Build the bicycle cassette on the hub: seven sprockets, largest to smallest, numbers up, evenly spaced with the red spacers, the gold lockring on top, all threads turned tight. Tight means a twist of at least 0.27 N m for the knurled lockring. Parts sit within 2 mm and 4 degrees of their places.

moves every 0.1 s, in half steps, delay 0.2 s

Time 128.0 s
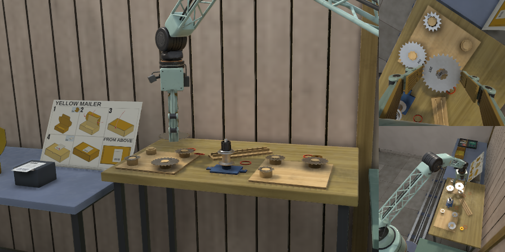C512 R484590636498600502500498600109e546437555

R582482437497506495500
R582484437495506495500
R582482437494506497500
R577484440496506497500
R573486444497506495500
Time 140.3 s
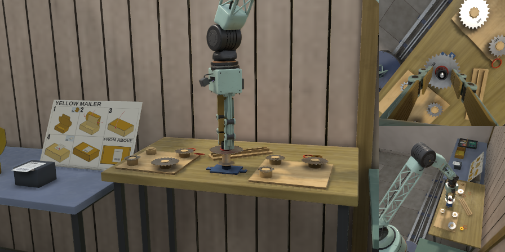C512 R524590604500600500479500598055e564412543

R405514515500500498540
R401526516500500498540
R401526514500500500540
R401528516500500502531
R403530516
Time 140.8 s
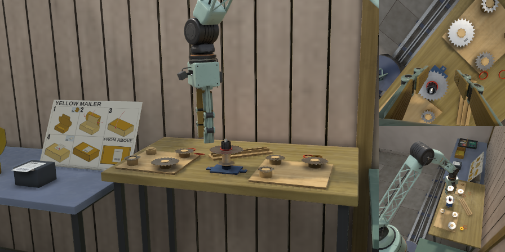C512 R503587607501600500479501598091e551420542

R407528515
R417526512503500505500
R430526510
R448528509
R467532507
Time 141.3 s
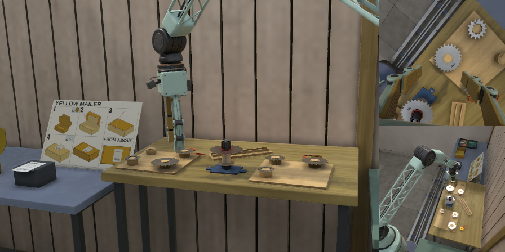C512 R479594611502600499480501598115e537434545

R483532504
R496524501
R500514500
R500508498
hold
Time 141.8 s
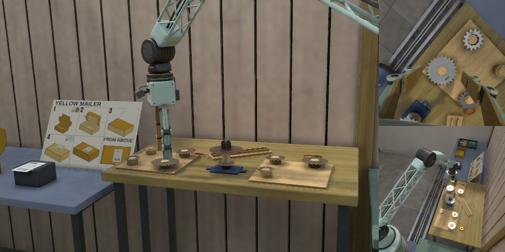C512 R472600612501600500479500598115e533440546

R500502500
hold
hold
hold
R500508500
R500516500
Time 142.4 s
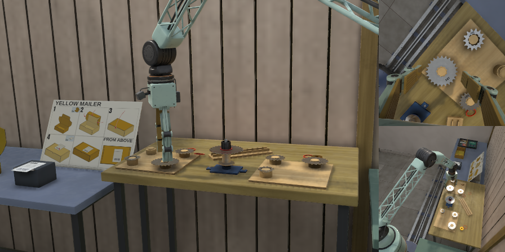C512 R472601612500600500479500598115e533440546

R500520500
R500520500
R500514500
R500508500
hold
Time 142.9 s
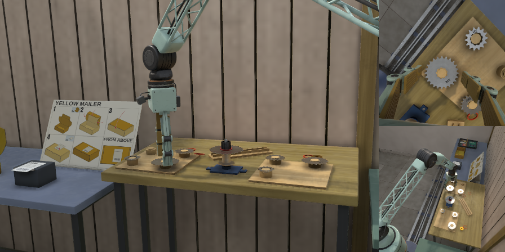C512 R472606612500600500479500598115e532442547

R500502500500500500471
hold
hold
hold
hold
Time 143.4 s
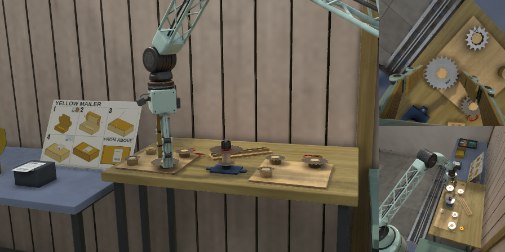C512 R472607612500600500479500598102e532443548

hold
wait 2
R500486500
R502470500
R512444498
R525428496
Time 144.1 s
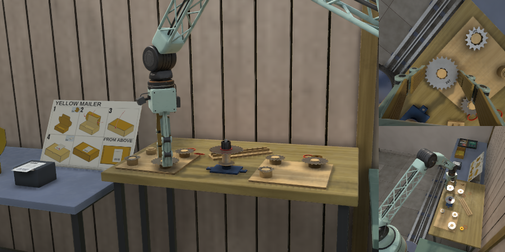C512 R472605612500600500479500598094e532443547

R552426491498504500500
R579438487498508500500
R595460485498508500500
R603472485496508497500
R605482485497508495500
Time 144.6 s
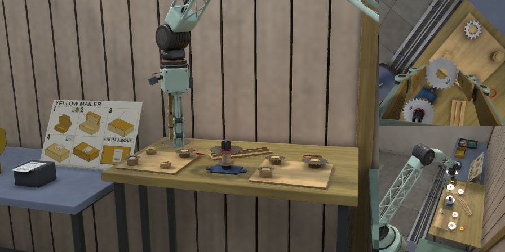C512 R486588610498600501483498599094e542427542

R607482483497508495500
R601482484499508496500
R595484483499508496500
R579490487497508495500
R560496490
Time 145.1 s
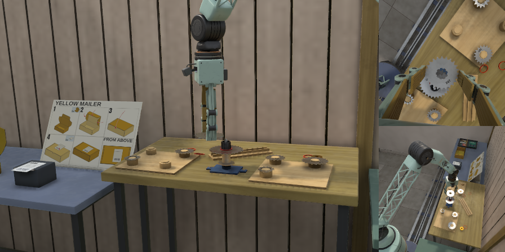C512 R516582605498600501491499600094e562410539

R535508497499502496500
R516518498499502496500
R504516501
R500508500
hold
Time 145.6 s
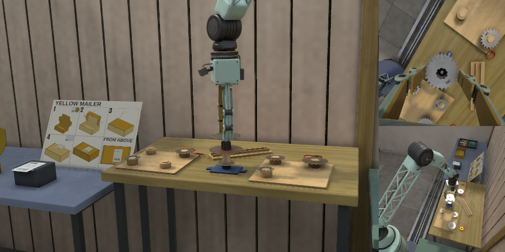C512 R525584603500600500494500600094e566408540

hold
hold
R500508500
R500516502
R500518502
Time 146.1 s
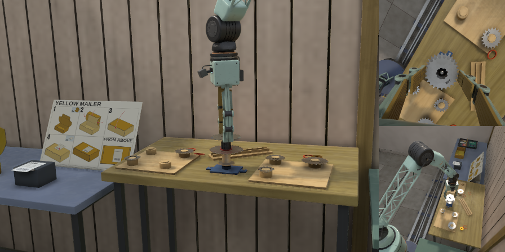C512 R525585603500600500494500600094e566409541

R500514500
R500512498
R500510500
hold
hold
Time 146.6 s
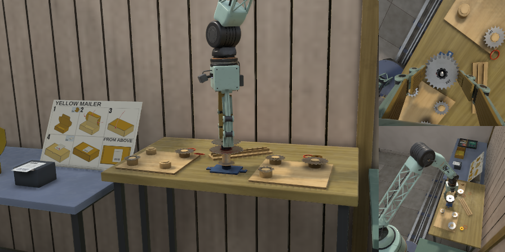C512 R525589603500600500494500600094e564411543

R500500500
hold
R500502500
R500506500
R500512500
R500518500
R500520500
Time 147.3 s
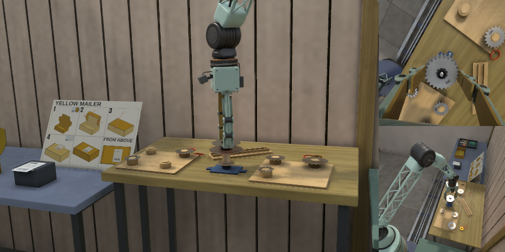C512 R525590604500600500494500600094e564412543

R500516500
R500510500
hold
hold
R500502500500500500520
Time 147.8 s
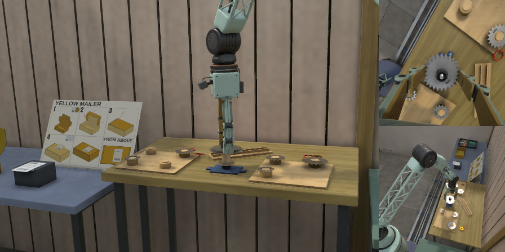C512 R525594604500600500494500600094e563415545

hold
hold
hold
hold
hold
R500494500
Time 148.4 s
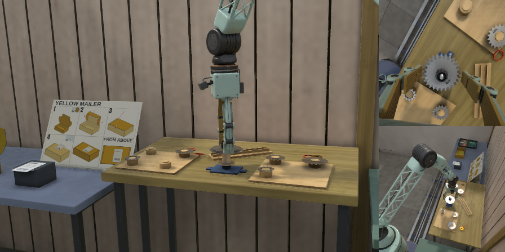C512 R525594604500600500494500600115e563415545

R500482500
R494460511500502500500
R488440529500504500500
R478442553500510500460
R467464578500514500460
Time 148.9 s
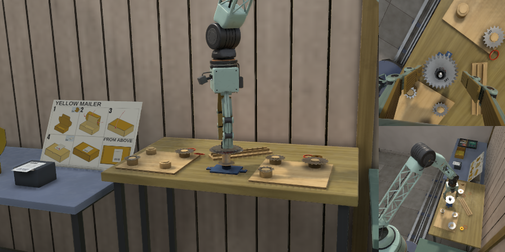C512 R524586606500600500496500600115e565411543

R458486597498518500460
R457498603500518500460
R457502603502518500462
R455502605504520501500
R455504605504520503500
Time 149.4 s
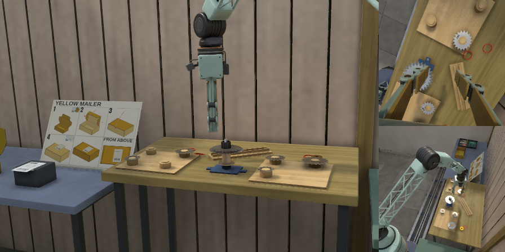C512 R514581628501600499509501600074e562419550

R455504603504518503500
R455504603504518503500
R455508605506518503500
R459522599506518503500
R463542590506516503500
